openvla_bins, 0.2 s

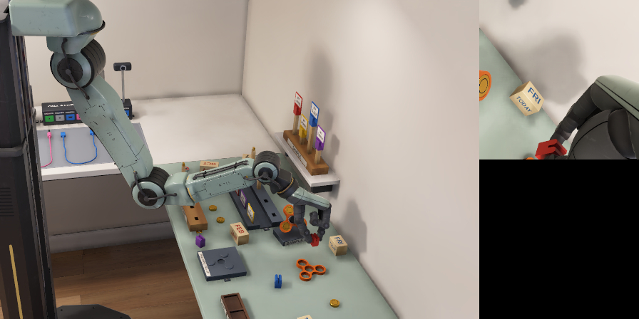R 215 220 1783, 13 98 18, 96 -17 24, 4, tips 20 39 148, 23 70 150, 8 54 75, -13 52 68. Base. Camera 1945, 6 -86 -50

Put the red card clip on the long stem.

128 128 128 128 128 128 0 128 128 128 128 128 128 128 128 128 128 128 128 105 128 128
